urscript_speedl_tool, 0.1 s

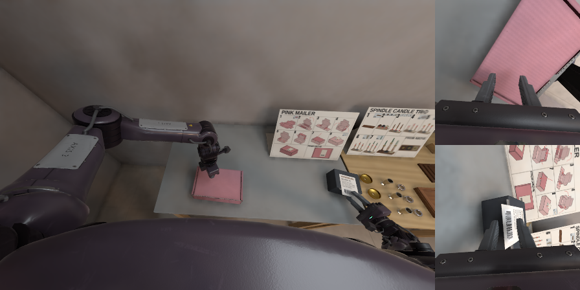R 660 733 185, -16 38 91, 13 -91 40, 31. L -37 672 289, 0 100 0, 40 1 -91, 40. Base. Camera 815, 0 83 56, 100 0 0

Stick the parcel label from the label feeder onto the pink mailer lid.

speedl(in_tool([0.000, 0.000, 0.000, 0.00, 0.00, 0.00]), a=5) # right
rq_move(255) # right
speedl(in_tool([0.000, 0.000, 0.000, 0.00, 0.00, 0.00]), a=5) # left
rq_move(163) # left
set_base([0.000, 0.000, 0.00])
